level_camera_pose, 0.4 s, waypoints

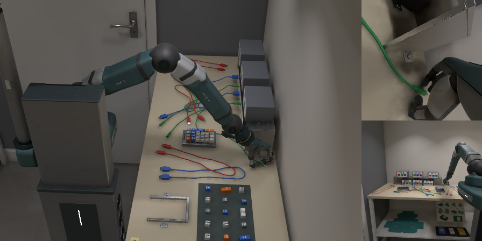R 317 1186 1286, 16 93 -34, 91 0 43, 13, tips 17 27 107, 18 66 107, 7 43 74. Base. Camera 1184, 0 60 80, 100 0 0
R579796571516593466591500543013t500500500i500500500m500500500 B500500500

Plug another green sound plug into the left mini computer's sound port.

R579797571516593466591500542006t500505500i500496501
